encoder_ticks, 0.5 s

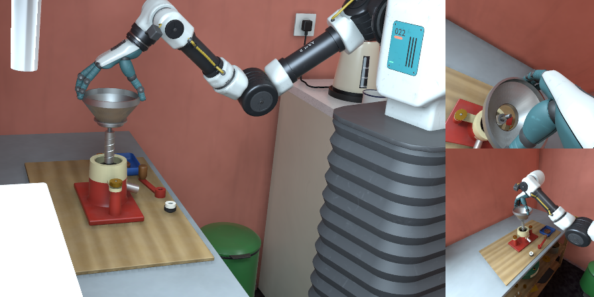R joints 42 22 88 8 -94 19, 587 -405 284, 1 3 -100, 91 -41 0, 96, tips 16 -24 117, 21 117 118, 4 118 119, -13 115 117, -28 108 99. Torso joints 397. Base. Camera 1273 969 714, -56 -76 -33, -82 57 8
2528,2294,3051,2144,974,2264,96,16,-24,117,21,117,118,4,118,119,-13,115,117,-28,108,99,397,0,0,2048

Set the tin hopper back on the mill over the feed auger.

2450,2285,3020,2136,1082,2277,96,11,-12,121,20,103,123,5,108,122,-12,106,120,-28,107,100,397,0,0,2048
